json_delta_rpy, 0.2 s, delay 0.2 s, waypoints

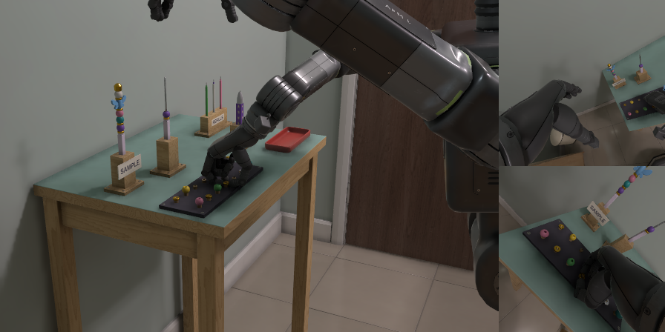R 510 -131 -4, 0 0 -100, 99 10 0, 3, tips 17 32 107, 18 57 108, 7 44 74, -10 40 66, -21 39 59. L 501 54 377, 0 0 -100, -100 0 0, 96, tips 15 12 123, 21 -106 124, 4 -106 125, -13 -107 122, -28 -104 102. Camera 155 1012 507, 24 -90 -36, -96 -26 1

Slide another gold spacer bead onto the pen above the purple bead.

{"right": {"position": {"x": -0.3, "y": 0.1, "z": 0.1}, "rotation": {"roll": 0.0, "pitch": 0.0, "yaw": -0.1}, "grip": 0.00, "thumb": {"thumb_x": 1.0, "thumb_y": 3.8, "thumb_z": -1.8}, "index": {"index_x": 1.1, "index_y": -2.7, "index_z": -1.7}, "middle": {"middle_x": 0.1, "middle_y": 0.1, "middle_z": -4.6}, "ring": {"ring_x": 0.0, "ring_y": 0.5, "ring_z": -4.6}, "little": {"little_x": 0.0, "little_y": 0.0, "little_z": -3.3}}, "left": {"position": {"x": 0.2, "y": -0.3, "z": 0.0}, "rotation": {"roll": 0.0, "pitch": -0.1, "yaw": 0.0}}}
